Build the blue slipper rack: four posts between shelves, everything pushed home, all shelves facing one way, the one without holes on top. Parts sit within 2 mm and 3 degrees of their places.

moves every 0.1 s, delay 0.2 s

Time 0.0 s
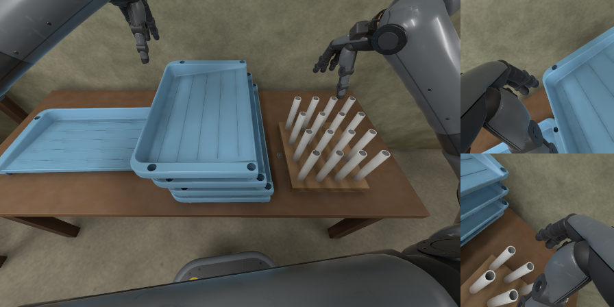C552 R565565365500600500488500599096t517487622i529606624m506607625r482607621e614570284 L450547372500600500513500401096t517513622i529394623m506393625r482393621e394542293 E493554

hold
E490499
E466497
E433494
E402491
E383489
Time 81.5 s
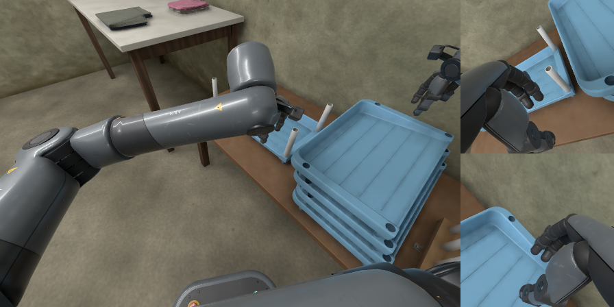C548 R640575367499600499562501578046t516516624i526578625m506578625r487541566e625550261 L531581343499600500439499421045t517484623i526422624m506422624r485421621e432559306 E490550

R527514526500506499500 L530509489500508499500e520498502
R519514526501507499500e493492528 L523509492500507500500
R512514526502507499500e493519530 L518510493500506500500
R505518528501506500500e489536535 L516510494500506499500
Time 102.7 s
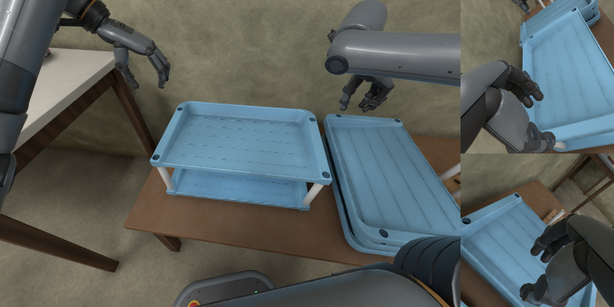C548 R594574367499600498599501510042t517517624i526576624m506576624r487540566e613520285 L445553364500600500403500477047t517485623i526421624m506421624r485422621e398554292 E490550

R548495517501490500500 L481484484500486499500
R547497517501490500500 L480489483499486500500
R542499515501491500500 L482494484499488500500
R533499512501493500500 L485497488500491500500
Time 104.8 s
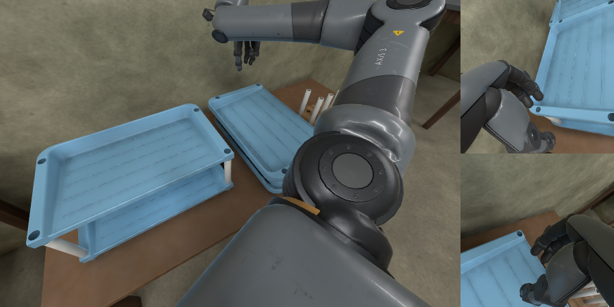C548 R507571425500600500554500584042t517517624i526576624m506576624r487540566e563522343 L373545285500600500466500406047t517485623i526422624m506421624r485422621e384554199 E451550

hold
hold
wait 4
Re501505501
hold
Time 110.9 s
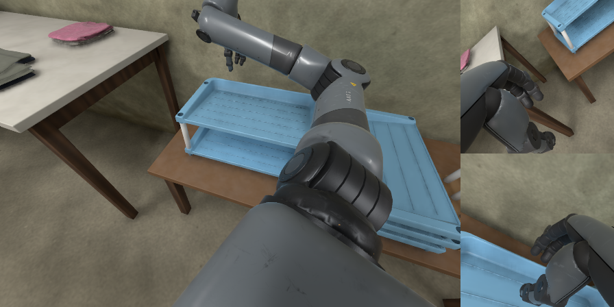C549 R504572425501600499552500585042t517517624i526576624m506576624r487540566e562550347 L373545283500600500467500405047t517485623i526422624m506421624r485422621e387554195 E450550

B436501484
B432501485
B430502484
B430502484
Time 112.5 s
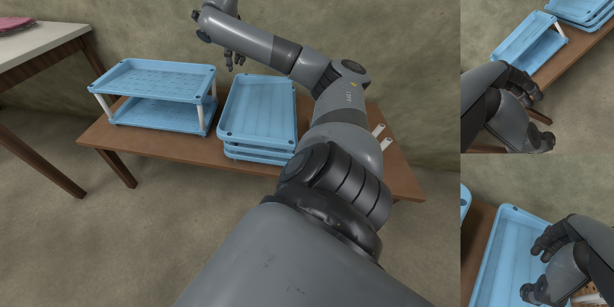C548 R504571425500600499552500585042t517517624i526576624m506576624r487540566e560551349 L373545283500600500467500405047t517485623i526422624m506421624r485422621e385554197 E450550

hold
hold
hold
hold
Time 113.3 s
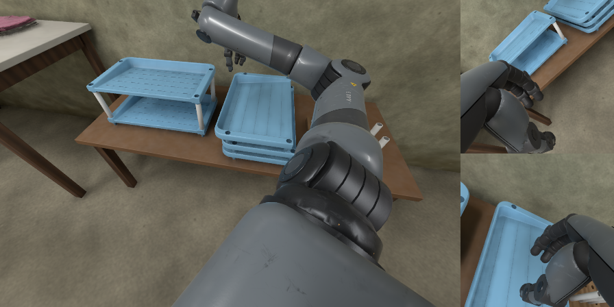C548 R505572425501600499552500585042t517517624i526576624m506576624r487540566e562550348 L373545283500600500467500405047t517485623i526422624m506421624r485422621e385554197 E450550

R553501502500501500500
R555501502
R557503502500502500500
R559503502
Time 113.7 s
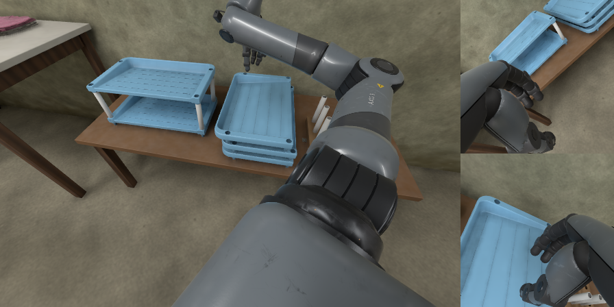C548 R525572426500600499553501585042t517517624i526576624m506576624r487540566e575550340 L373545283500600500467500405047t517485623i526422624m506421624r485422621e385554197 E450550

R558504502500502499500
R557505502
R556506502500502499500
R556508502
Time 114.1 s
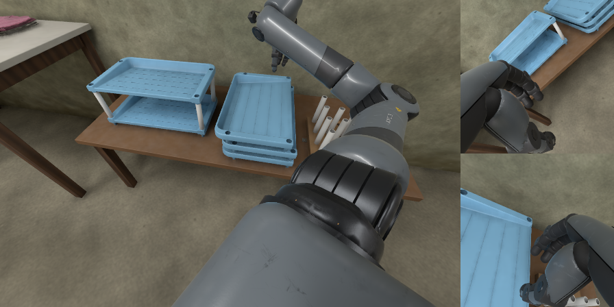C548 R550573427500600499555501584042t517517624i526576624m506576624r487540566e582560333 L373545283500600500467500405047t517485623i526422624m506421624r485422621e385554197 E450550

R555509502500502499500
R555510502
R555511502500502499500e509504487
R555513501e509502488
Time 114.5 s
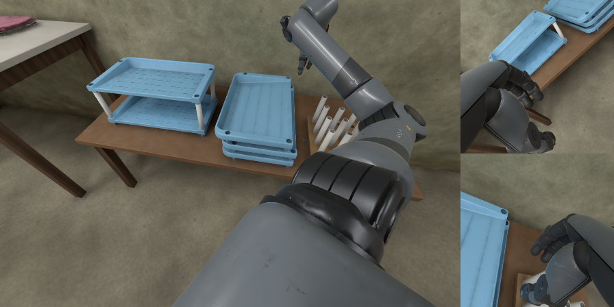C548 R574577427500600499557501582042t517517624i526576624m506576624r487540566e586565327 L373545283500600500467500405047t517485623i526422624m506421624r485422621e385554197 E450550

R553515501501502500500
R547523502
R539531502500501499500
R524536500500501499500
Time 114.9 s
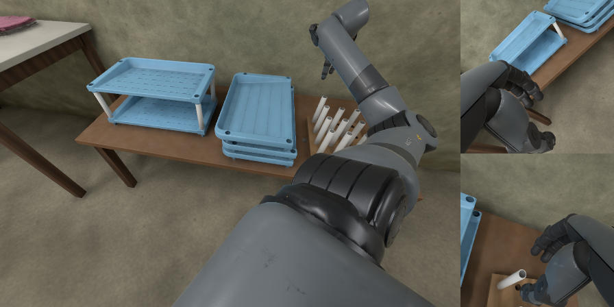C548 R597583428500600499559501581042t517517624i526576624m506576624r487540566e589567323 L373545283500600500467500405047t517485623i526422624m506421624r485422621e385554197 E450550

R509535500
R501522500
hold
hold
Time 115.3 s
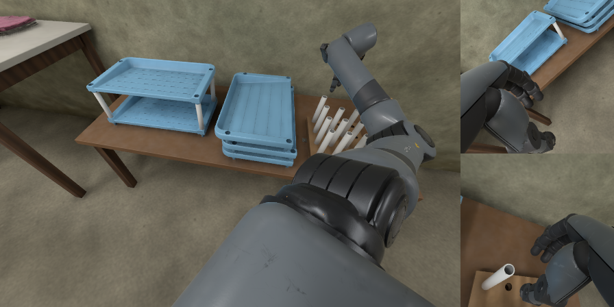C548 R606597428500600499559501581042t517517624i526576624m506576624r487540566e589571320 L373545283500600500467500405047t517485623i526422624m506421624r485422621e385554197 E450550

hold
R497509505500501500500
R494518510e495501506
R493523511500501501500e494503504
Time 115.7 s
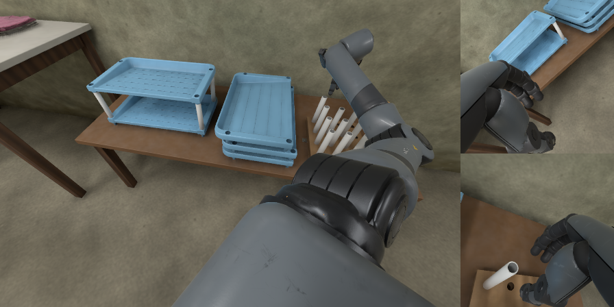C548 R606598429501600499559500580042t517517624i526576624m506576624r487540566e589572321 L373545283500600500467500405047t517485623i526422624m506421624r485422621e385554197 E450550

R495525507e495505503
R497527504
R499528501501500500500t500502500i500498500m500498500
R500526500t500508500i499493500m500492500
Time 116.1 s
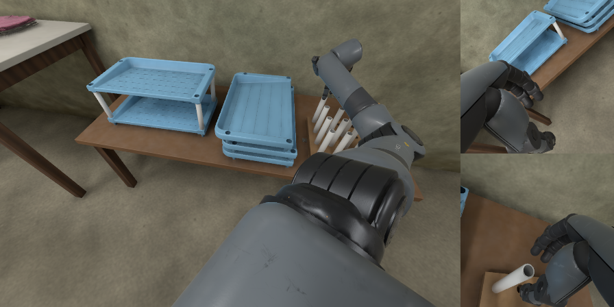C548 R604609432500600499561501580042t517517624i526576624m506576624r487540566e586573323 L373545283500600500467500405047t517485623i526422624m506421624r485422621e385554197 E450550

R500522500t500512500i499489500m500488500
R499513500t500511500i499489500m500488500
Rt500504499i500498500m500498499
Rt502520493i499491497m500491496r500500498
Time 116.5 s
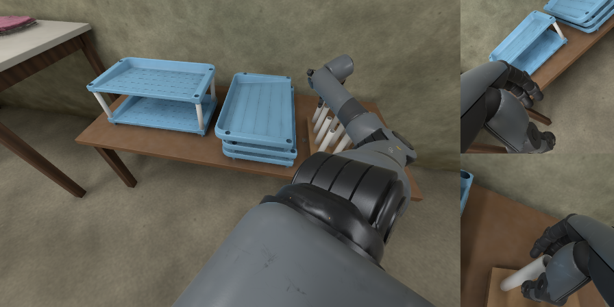C548 R603619433500600500561500580024t517526624i525568624m506567625r487540566e585577322 L373545283500600500467500405047t517485623i526422624m506421624r485422621e385554197 E450550

Rt500502500i500496500m500497500r500500501
Rt500501500i500499500m500499500r500500501
Rt502520493i499490497m500490496r500500499
Rt506540479i498481492m500482490r500500497
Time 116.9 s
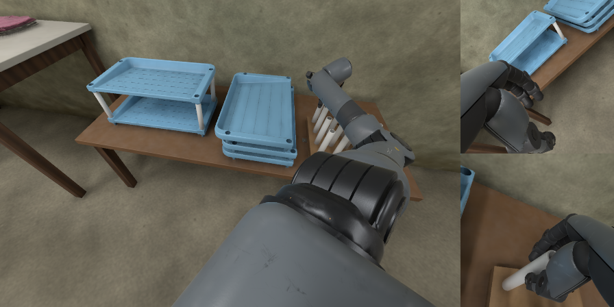C548 R603619433500600500561500580016t517531623i525563624m506563624r487540566e585577322 L373545283500600500467500405047t517485623i526422624m506421624r485422621e385554197 E450550

Rt507544474i498477490m500479488
Rt507544474i498475489m500476488r500500497
R500498499t507542475r500500497
R500489499t507540477i498477490m500477488r500500497
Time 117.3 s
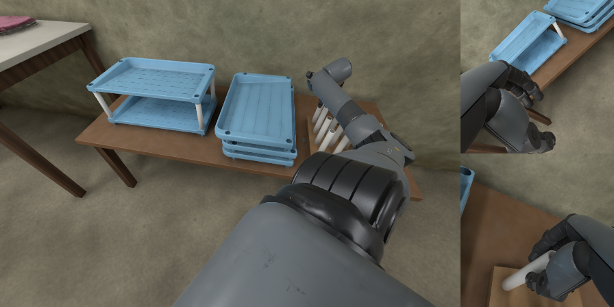C548 R603619433500600500561500580012t517534622i525563624m506563624r487540564e585577322 L373545283500600500467500405047t517485623i526422624m506421624r485422621e385554197 E450550

R500478500t508541476i498477490m500476487r500500497
R500465500t508544473i498475489m500475486
R500456500r500501497
R500450500
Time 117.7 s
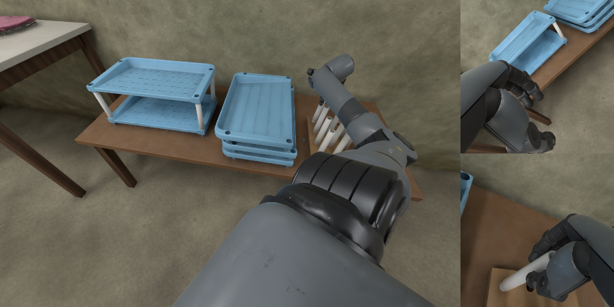C548 R603613433500600500561500580012t516534622i525562624m506563624r487540560e586574322 L373545283500600500467500405047t517485623i526422624m506421624r485422621e385554197 E450550

R501446500e503478507
R500445500t509544472r500501499e502475509
R500445500e499476510
R501445500e497475511
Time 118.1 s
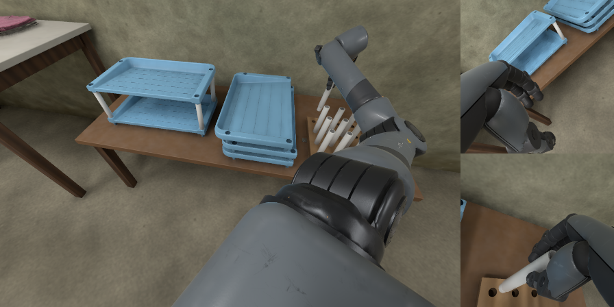C548 R604591433500600500560500580012t515534622i525562624m506563624r487541558e587566325 L373545283500600500467500405047t517485623i526422624m506421624r485422621e385554197 E450550

R501445499e496474511
R500446492500498500500e499478505
R499450485500496500500
R496462478500496499500
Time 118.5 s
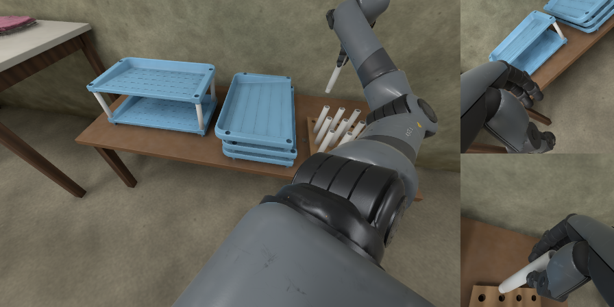C548 R604567432500600500560500580012t515535622i525562624m506563624r487542557e586555329 L373545283500600500467500405047t517485623i526422624m506421624r485422621e385554197 E450550

R494476475499496500500
R497489483
hold
Rt510543473m500474485r500501499
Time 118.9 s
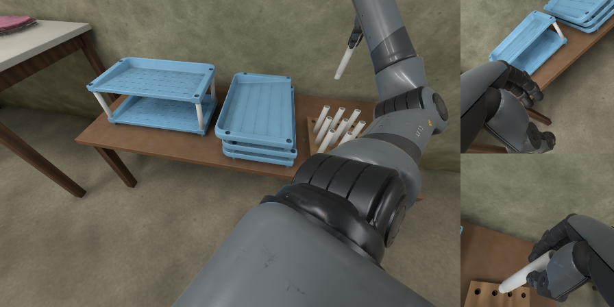C548 R602552423500600500555500583012t515535622i525562624m506563624r487542557e588555327 L373545283500600500467500405047t517485623i526422624m506421624r485422621e385554197 E450550

hold
hold
hold
B502500501
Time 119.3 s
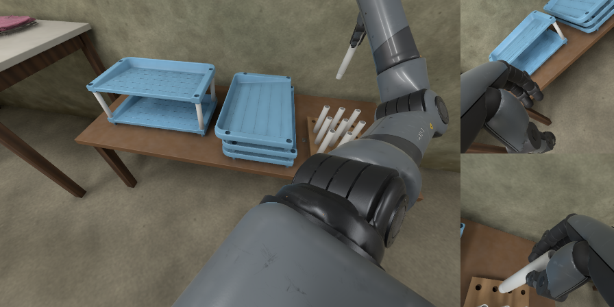C548 R602553422500600499555501583012t517534622i525562624m506563624r486543556e588555327 L373545283500600500467500405047t517485623i526422624m506421624r485422621e385554197 E450550

B508500505
B516500511
R498500501500500499500 B525500518
B533501523
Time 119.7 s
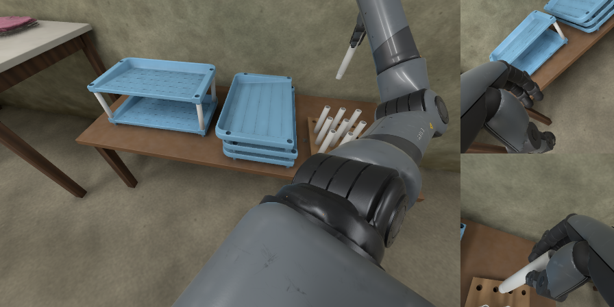C548 R602553423499600499555501583012t517534622i525562624m506563624r486543556e586555329 L373545283500600500467500405047t517485623i526422624m506421624r485422621e383554198 E450550

R497500501 L498501500 B540501527
B547501531
B553502534
B558502539
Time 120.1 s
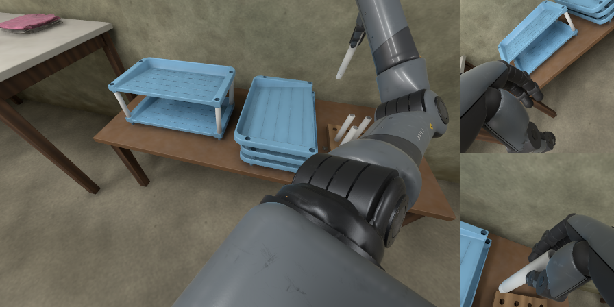C548 R601553423500600500555500583012t517534622i525562624m506563624r486543556e585555330 L372545283500600500467500405047t517485623i526422624m506421624r485422621e383554198 E450550

B563502542
R499499500 B567503544
B569503547
L499501499 B570503547
